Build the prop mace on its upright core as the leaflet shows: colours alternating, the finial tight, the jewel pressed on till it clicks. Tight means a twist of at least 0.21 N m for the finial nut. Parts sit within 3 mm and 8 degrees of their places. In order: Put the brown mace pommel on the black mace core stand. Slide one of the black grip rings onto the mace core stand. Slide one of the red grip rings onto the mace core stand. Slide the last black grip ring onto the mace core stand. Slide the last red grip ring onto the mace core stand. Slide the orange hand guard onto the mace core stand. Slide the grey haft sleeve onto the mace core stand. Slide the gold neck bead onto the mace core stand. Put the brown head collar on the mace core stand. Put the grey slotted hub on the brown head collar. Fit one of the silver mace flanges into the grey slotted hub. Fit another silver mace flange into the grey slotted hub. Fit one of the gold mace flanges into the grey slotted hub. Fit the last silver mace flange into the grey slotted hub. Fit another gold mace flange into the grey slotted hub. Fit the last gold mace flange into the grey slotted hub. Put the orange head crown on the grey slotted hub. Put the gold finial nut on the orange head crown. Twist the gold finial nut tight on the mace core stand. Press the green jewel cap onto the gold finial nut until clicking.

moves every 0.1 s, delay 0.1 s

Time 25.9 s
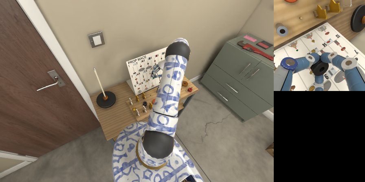C554 R530670410448585492419454538024t500491647i509507647m466520649e538574349 E471554

R448462495499501500500
R447464492499502500500
R445465488500502501500
R446467485500501501500
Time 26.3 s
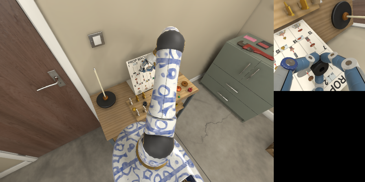C554 R507654407448585493420455540024t500491647i509507647m466520649e527560342 E471554

R446468483499501501500e474475476
R447470483499502500500
R446469482
R445469482500501501500
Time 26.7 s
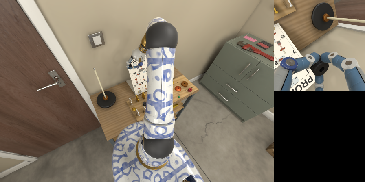C554 R484640400448585495421455542024t500491647i509507647m466520649e516550331 E471554

R445469482500502501500
R445470482
R445472481500501500500
R445476482500502501500
